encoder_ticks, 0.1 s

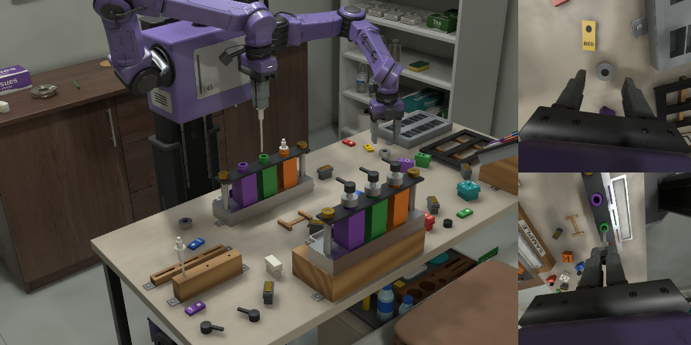R joints 156 25 50 114 -11 -85 0, 387 -79 304, 0 0 -100, -99 12 0, 12. L joints 83 82 84 114 -68 -94 28, 430 376 62, 0 0 -100, 55 84 0, 58. Torso joints 737. Base. Camera 1576 -1066 926, -68 56 -47, 65 76 -5
3819,2327,2618,3342,1920,1075,2048,12,2987,2980,3008,3347,1271,978,2365,58,737,0,0,2048

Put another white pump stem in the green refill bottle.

3809,2325,2614,3350,1903,1096,2045,0,2987,2980,3008,3347,1271,978,2366,58,737,0,0,2048
